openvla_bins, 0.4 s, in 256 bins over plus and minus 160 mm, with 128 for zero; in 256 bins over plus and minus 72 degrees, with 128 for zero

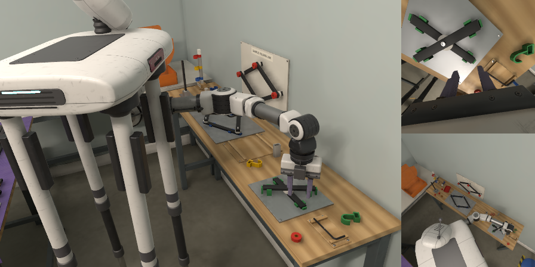R 305 182 997, 8 89 45, 93 9 -36, 43. Base. Camera 723, -9 -88 -47

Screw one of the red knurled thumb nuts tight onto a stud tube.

128 128 128 128 128 128 100 140 133 109
